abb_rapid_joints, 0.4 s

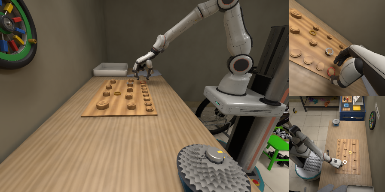R joints 24 17 111 35 28 -69, 642 -167 62, 0 0 -100, 100 6 0, 51, tips 21 30 177, 34 103 178, 9 103 178, -14 57 94, -30 55 84. Torso joints 476. Base. Camera 611 808 319, 1 -92 -39, -100 -3 3
MoveAbsJ [23.7,17.1,110.6,35.4,28.0,-69.1], vmax, fine, tool0;
g_MoveTo 51.5;
Set_thumb [21.4,30.0,176.7];
Set_index [34.0,102.8,178.0];
Set_middle [9.0,102.8,177.8];
Set_ring [-14.1,57.3,93.8];
Set_little [-30.0,55.2,84.3];
Set_torso [476.0];
Set_base [0.0,0.0,0.0];

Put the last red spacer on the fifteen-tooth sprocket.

MoveAbsJ [23.5,16.8,111.1,35.6,27.7,-69.0], vmax, fine, tool0;
g_MoveTo 51.2;
Set_thumb [21.3,30.9,176.7];
Set_index [34.0,102.9,178.0];
Set_middle [9.1,103.5,177.9];
Set_ring [-14.2,57.6,93.7];
Set_little [-29.4,55.2,84.3];
